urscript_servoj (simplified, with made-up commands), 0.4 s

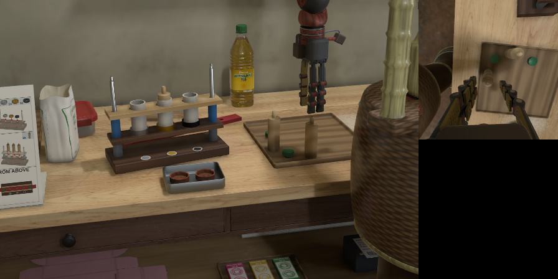R joints -7 6 45 110 1 20 -77, 429 51 169, -1 0 -100, 99 -12 -1, 52. Torso joints 329. Camera -885 1020 742, 82 -42 -39, -46 -89 -3
servoj([-0.1220, 0.0978, 0.7841, 1.9126, 0.0156, 0.3520, -1.3408])
rq_move(155)
set_torso([0.329])

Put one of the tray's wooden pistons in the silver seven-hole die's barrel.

servoj([-0.1114, 0.1099, 0.7980, 1.9110, -0.0119, 0.3275, -1.3264])
